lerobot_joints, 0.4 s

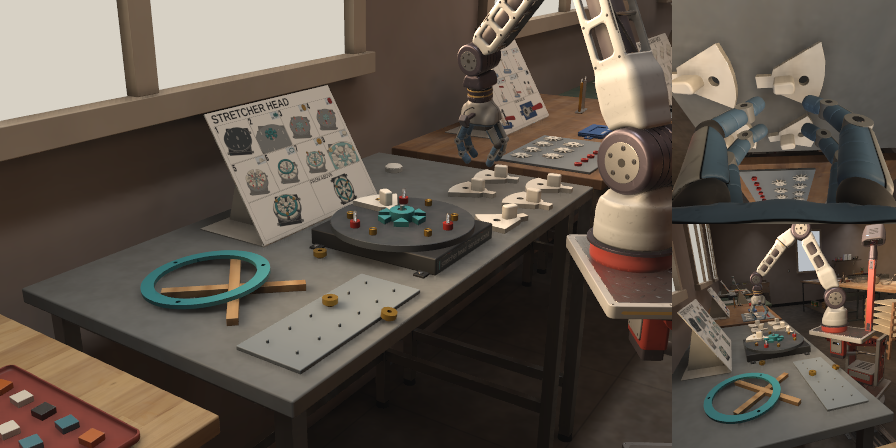R joints 55 20 117 -14 40 -11, 545 -419 95, -9 -14 -99, 83 -55 1, 41, tips 18 -29 147, 18 29 147, -18 29 147, -18 -29 147. Torso joints 373. Base. Camera 770 1427 584, 7 -94 -34, -100 -7 -2
{"j1.pos": 54.7, "j2.pos": 19.9, "j3.pos": 116.7, "j4.pos": -13.7, "j5.pos": 40.3, "j6.pos": -10.9, "grip.pos": 33, "thumb_x.pos": 18.2, "thumb_y.pos": -28.5, "thumb_z.pos": 147.0, "index_x.pos": 18.4, "index_y.pos": 28.5, "index_z.pos": 146.6, "middle_x.pos": -18.4, "middle_y.pos": 28.9, "middle_z.pos": 146.7, "ring_x.pos": -18.4, "ring_y.pos": -29.0, "ring_z.pos": 146.8, "t1.pos": 373.4, "forward.pos": 0.0, "left.pos": 0.0, "turn_left.pos": 0.0}

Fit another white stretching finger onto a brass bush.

{"j1.pos": 55.0, "j2.pos": 20.6, "j3.pos": 116.9, "j4.pos": -14.7, "j5.pos": 39.1, "j6.pos": -10.6, "grip.pos": 33, "thumb_x.pos": 18.2, "thumb_y.pos": -28.0, "thumb_z.pos": 146.9, "index_x.pos": 18.4, "index_y.pos": 28.7, "index_z.pos": 146.6, "middle_x.pos": -18.4, "middle_y.pos": 29.1, "middle_z.pos": 146.7, "ring_x.pos": -18.4, "ring_y.pos": -29.2, "ring_z.pos": 146.8, "t1.pos": 373.4, "forward.pos": 0.1, "left.pos": 0.1, "turn_left.pos": 0.0}
